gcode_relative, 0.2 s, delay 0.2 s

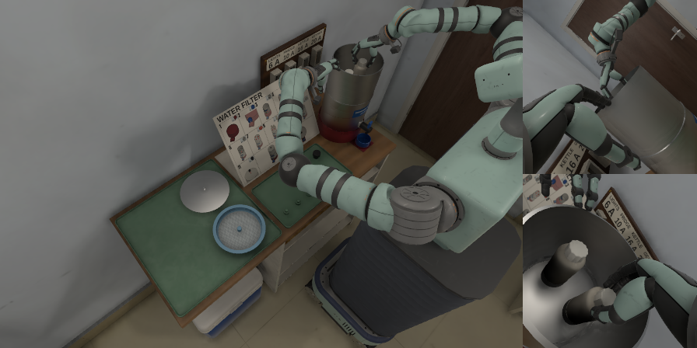R 525 -258 1113, -1 -2 -100, 93 36 -1, 33, tips 14 17 105, 18 62 105, 3 63 106. L 533 -86 1128, 3 -58 -81, -3 81 -58, 81, tips 13 10 103, 17 -84 106, 3 -90 105. Base. Camera 31 680 1870, 41 -37 -83, -67 -75 0

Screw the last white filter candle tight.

T1 G91 G1 X-0.2 Y-0.4 Z0.3 A-0.1 B-0.3 C8.4 S34.3
T1 M100 (middle) 1.0 0.4 0.0
T2 G91 G1 X0.5 Y-0.2 Z-0.3 A0.0 B0.0 C0.0 S69.5
T2 M100 (index) 1.0 -0.5 -0.7
